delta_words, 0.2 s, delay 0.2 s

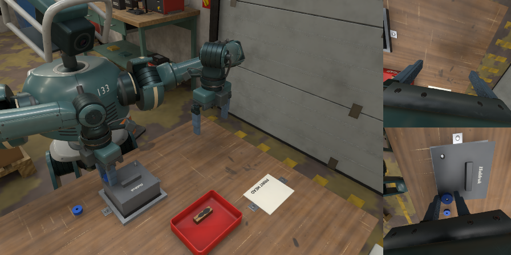R -220 510 480, 0 100 1, 76 0 -65, 33. L 59 451 649, 1 100 1, 73 -1 69, 110. Base. Camera 586, 0 59 81, 100 0 0

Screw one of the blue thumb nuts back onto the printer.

R left 1 ccw 56 L right 0
